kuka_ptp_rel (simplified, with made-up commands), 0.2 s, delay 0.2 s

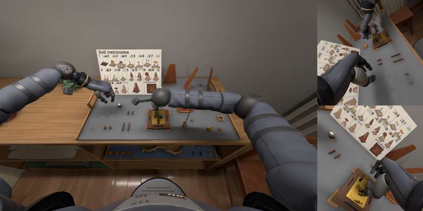R joints 73 20 -88 105 37 -82 78, 523 22 914, 0 0 -100, 99 16 0, 13, tips 17 27 106, 18 67 107, 6 44 71, -10 41 63, -21 40 56. L joints 73 62 -75 92 111 -66 -52, 532 273 966, 0 0 -100, -26 96 0, 7, tips 15 -31 124, 15 -63 125, 6 -44 74, -10 -40 66, -21 -39 60. Torso joints 704. Base. Head 0 50. Camera 128 1 1411, 64 0 -77, 0 -100 0

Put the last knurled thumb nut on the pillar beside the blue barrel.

R: PTP_REL {A1 3.18, A2 6.78, A3 3.21, A4 3.57, A5 8.31, A6 3.63, A7 -10.94}
R: GRIP(14.0)
R: SET_ring({ring_x 0.0, ring_y 0.0, ring_z 1.0})
L: PTP_REL {A1 -0.21, A2 0.04, A3 0.00, A4 -0.22, A5 0.14, A6 0.10, A7 -0.38}
L: GRIP(6.8)
SET_torso({t1 1.2})
